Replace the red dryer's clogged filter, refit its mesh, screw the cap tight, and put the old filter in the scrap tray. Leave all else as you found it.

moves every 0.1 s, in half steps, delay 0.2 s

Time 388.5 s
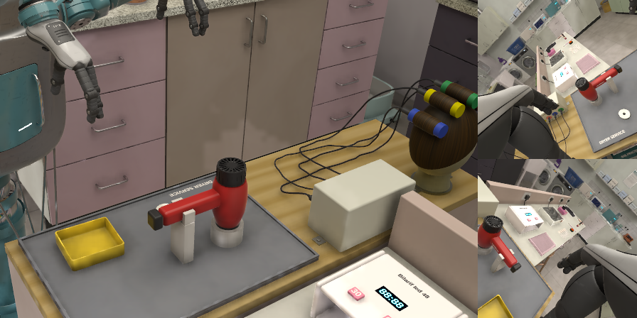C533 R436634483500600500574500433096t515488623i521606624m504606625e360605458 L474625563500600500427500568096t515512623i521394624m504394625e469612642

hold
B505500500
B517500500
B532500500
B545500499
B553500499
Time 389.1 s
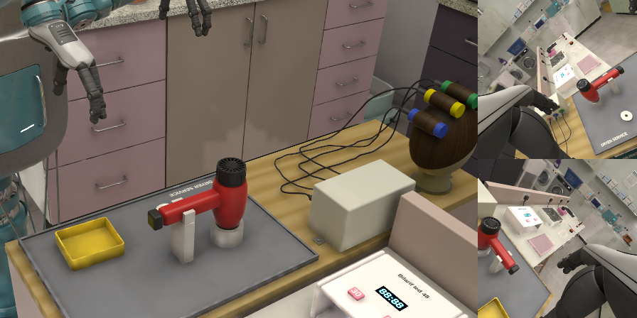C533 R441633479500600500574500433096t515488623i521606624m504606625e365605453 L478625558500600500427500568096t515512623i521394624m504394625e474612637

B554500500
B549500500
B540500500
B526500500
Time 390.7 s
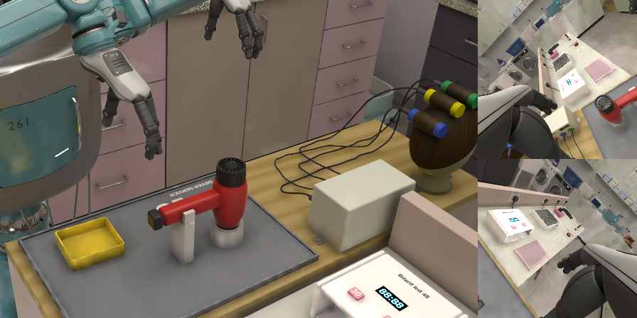C533 R463633457500600500576500435096t515488623i521606624m504606625e387606432 L501626537500600500429500571096t515511623i521395625m504395625e496613617

R494496478500438500500 L504528465500572500500t500491500i500508500m500506500
R493498480500446500500 L506532461500584500500t500490501i500506501m500503500
R495498485500462500500 L506534459500590500500t500498500i500501500m500502500
R499498493500480500500 L506536459500592500500t500494500i500503500e518508467
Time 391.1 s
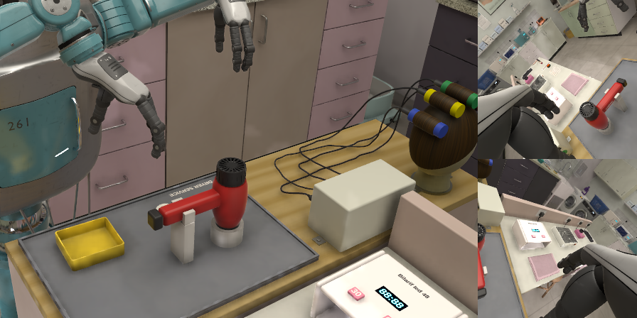C533 R462633453500600500595500470096t515488623i521606624m504606625e380612426 L502631530500600501472499596077t515498624i521408626m504405625e498618616

L506536459500592500500t501481499i500511500m500507500e521504455
L504536460498592499500t499500500i500499500m500501500e525500437
R500500500500500500500 L504536460498592499500t500505500i500498500m500502500
L506538461500592500500
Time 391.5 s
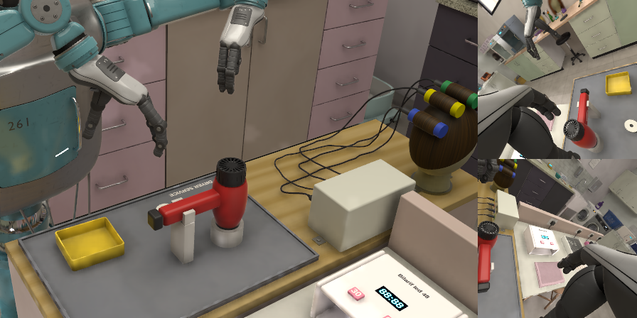C533 R462633452500600500598500478096t515488623i521606624m504606625e378613426 L503639521500600500539500592058t516486625i521415626m504410625e503619606

L506538459501592498500
L504538460501592498500
L503538462500592500500e503506386
R500500500 L505540463500592500500e492504386
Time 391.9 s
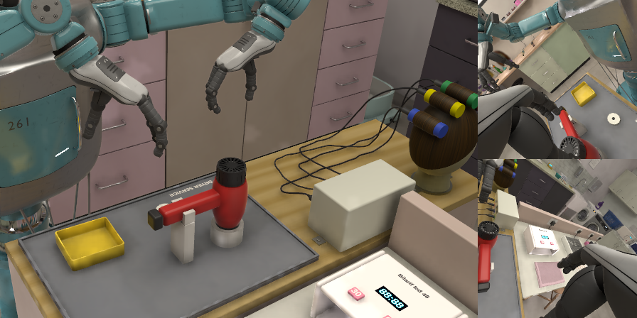C533 R462633452500600500598500478096t515488623i521606624m504606625e378613426 L504647513500600500589500547071t515496625i521410626m504410625e507621584

L505540463499590497500e484508389
L503538467499582497500e475486405
L503536473501574498500e465454418
L503532477501572498500e453434421
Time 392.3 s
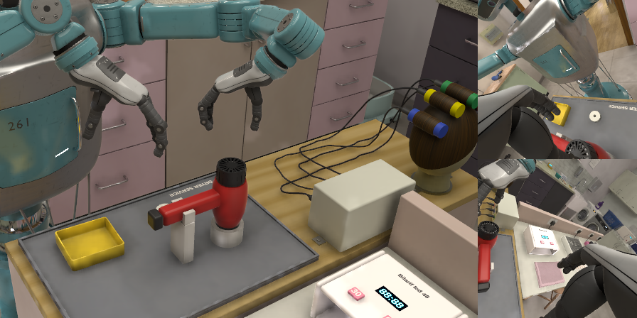C533 R462633452500600500598500478096t515488623i521606624m504606625e379613426 L504656505499600500599501483072t515496625i521410626m504410625e505621560

L504536480498576499500e448442422
L507536483498568499500e457468438
L504532491499548497500e478492465
L503524497501528498500e489500485
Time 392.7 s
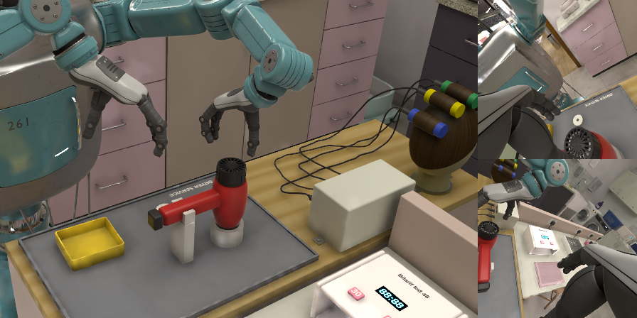C533 R461632452500600500598500478096t515488623i521606624m504606625e378613426 L505663500499600500576501435072t515496625i521410626m504410625e495611545

L502510501500512500500e497502497
hold
hold
hold
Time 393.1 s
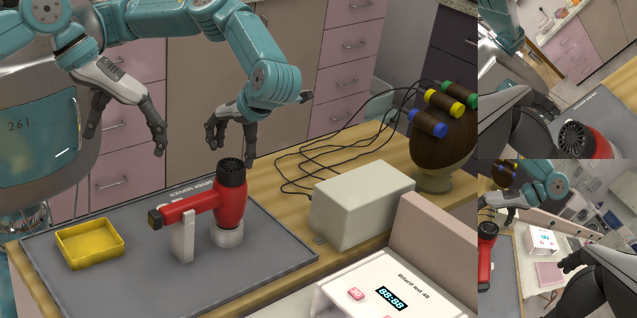C533 R462633452500600500598500478096t515488623i521606624m504606625e379613426 L505666500500600500567500426072t515496625i521410626m504410625e493611543

L501512498
L501524498
L500536500e512526503
L500540500
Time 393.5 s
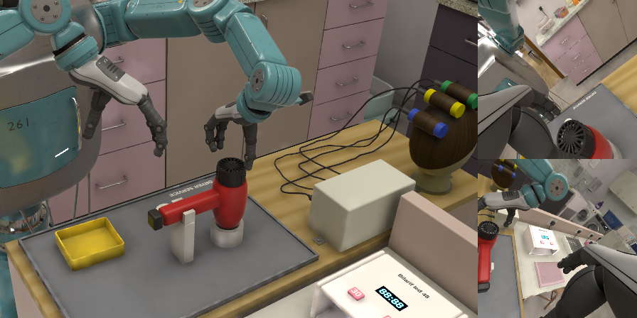C533 R462633452500600500598500478096t515488623i521606624m504606625e379613426 L505668500500600500567500426072t515496625i521410626m504410625e494612543

L500536500
L500526500
L500514500
L500504500
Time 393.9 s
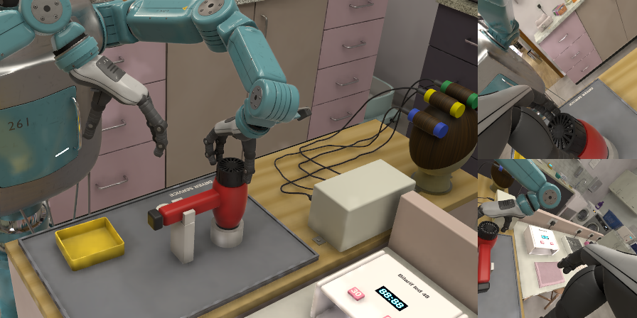C533 R462633452500600500598500478096t515488623i521606624m504606625e379613426 L505676500500600500568500426072t515496625i521410626m504410625e496617543

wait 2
Lt500499500m500503500
Lt500493500i500506500m500508500
Lt500489500i500510500m500512500
Lt500489500i500510500m500512500
